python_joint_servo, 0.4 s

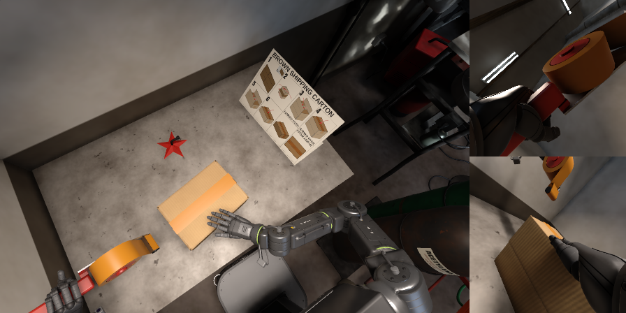R joints 28 31 -67 129 2 -64 43, 396 33 913, 27 20 -94, 74 58 34, 25, tips 46 87 63, 22 120 81, 3 129 85, -15 121 82, -34 103 72. L joints 8 25 38 98 -48 56 57, 502 430 1168, 98 -11 14, 18 57 -81, 0, tips 12 -22 105, 15 -26 80, 4 -25 71, -5 -24 69, -15 -24 67. Torso joints 763. Base. Camera 375 111 1821, 25 -25 -94, -53 -85 8
right.servo_j([0.482, 0.537, -1.164, 2.246, 0.033, -1.110, 0.757])
right.gripper.move(0.025)
right.move_thumb(0.046, 0.087, 0.063)
right.move_index(0.022, 0.120, 0.081)
right.move_middle(0.003, 0.129, 0.085)
right.move_ring(-0.015, 0.121, 0.082)
right.move_little(-0.034, 0.103, 0.072)
left.servo_j([0.140, 0.431, 0.663, 1.710, -0.835, 0.971, 1.001])
left.gripper.move(0.000)
left.move_thumb(0.012, -0.022, 0.105)
left.move_index(0.015, -0.026, 0.080)
left.move_middle(0.004, -0.025, 0.071)
left.move_ring(-0.005, -0.024, 0.069)
left.move_little(-0.015, -0.024, 0.067)
torso.move(0.763)
base.move(0.000, 0.000, 0.000)

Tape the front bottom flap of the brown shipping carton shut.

right.servo_j([0.500, 0.526, -1.169, 2.222, 0.091, -1.147, 0.745])
right.gripper.move(0.010)
right.move_thumb(0.046, 0.088, 0.063)
right.move_index(0.022, 0.114, 0.088)
right.move_middle(0.005, 0.106, 0.103)
right.move_ring(-0.015, 0.117, 0.086)
right.move_little(-0.033, 0.103, 0.072)
left.servo_j([0.140, 0.399, 0.672, 1.550, -0.816, 1.193, 0.770])
left.move_thumb(0.012, -0.030, 0.104)
left.move_index(0.015, -0.025, 0.079)
left.move_middle(0.005, -0.022, 0.065)
left.move_ring(-0.005, -0.023, 0.066)
left.move_little(-0.013, -0.022, 0.062)
torso.move(0.761)
